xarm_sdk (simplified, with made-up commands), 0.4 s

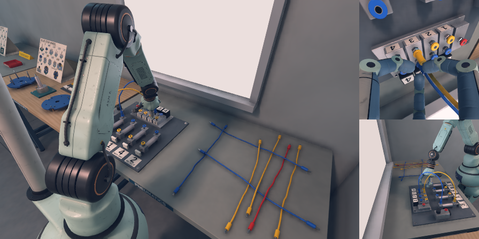R 495 256 102, 33 35 -87, 58 66 48, 15, tips 0 -16 131, 13 7 131, -13 8 131. Base. Camera -120 -369 693, 65 46 -60, 57 -82 -1
arm.set_servo_cartesian([494.8, 256.0, 101.5, 151.0, 0.8, 138.1])
arm.set_gripper_position(88)
arm.move_thumb(0.0, -16.2, 131.5)
arm.move_index(12.7, 7.2, 131.5)
arm.move_middle(-13.2, 8.0, 131.3)
base.move(0.0, 0.0, 0.0)

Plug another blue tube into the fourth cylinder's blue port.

arm.set_servo_cartesian([456.7, 175.4, 102.9, 154.4, 9.9, 129.0])
arm.set_gripper_position(188)
arm.move_thumb(0.0, -23.4, 132.2)
arm.move_index(20.4, 11.7, 132.5)
arm.move_middle(-20.7, 11.6, 132.3)
